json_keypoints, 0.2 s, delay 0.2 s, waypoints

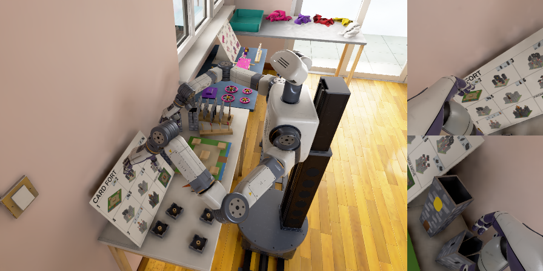R 621 -91 147, 0 0 -100, 90 44 0, 67, tips 15 6 125, 24 88 126, 6 87 125, -10 40 66, -22 39 60. L 598 365 320, 0 0 -100, -100 0 0, 96, tips 15 12 123, 21 -106 124, 4 -106 125, -13 -107 122, -28 -104 102. Base. Camera 276 1000 1060, 11 -75 -65, -99 -13 -2
{"right": {"points": [621.2, -91.1, 266.8, 582.3, -110.2, 146.7, 660.3, -72.1, 146.8], "thumb": [15.2, 5.7, 124.5], "index": [23.7, 87.7, 125.6], "middle": [6.0, 87.2, 125.3], "ring": [-10.0, 40.1, 66.2], "little": [-21.6, 39.4, 59.8]}, "left": {"points": [598.5, 365.5, 439.7, 540.5, 365.5, 319.7, 656.5, 365.5, 319.7], "thumb": [15.1, 12.0, 123.1], "index": [21.1, -105.7, 124.2], "middle": [4.0, -106.2, 125.3], "ring": [-12.5, -106.9, 121.5], "little": [-28.1, -104.4, 102.2]}, "base": [0.0, 0.0, 0.000]}

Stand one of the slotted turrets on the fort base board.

{"right": {"points": [621.8, -91.3, 247.9, 589.0, -107.2, 128.0, 654.0, -75.7, 127.8], "thumb": [15.2, 12.1, 124.5], "index": [23.7, 81.6, 125.6], "middle": [6.0, 78.5, 125.3], "ring": [-9.5, 40.2, 65.6], "little": [-20.7, 38.6, 59.7]}, "left": {"points": [598.1, 365.6, 440.0, 540.1, 365.6, 320.0, 656.1, 365.5, 320.0]}, "base": [0.2, 0.1, 0.000]}
